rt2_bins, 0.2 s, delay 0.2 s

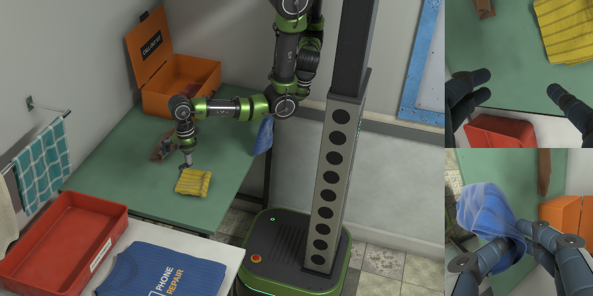R 141 59 241, 72 0 -70, 70 0 72, 0, tips 0 -7 146, 12 5 147, -12 5 147. L 403 401 157, 44 -16 -88, -83 30 -47, 62, tips 0 40 146, 12 -39 147, -12 -39 147. Base. Camera -290 1824 1401, 27 -75 -60, -94 -34 1

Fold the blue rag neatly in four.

0 122 128 126 128 128 128 255 128 128 128 128 128 128 128 128 128 128 128 128 128 128 128 130 128 128 128 128 128 128 128 128 128 128 128 128
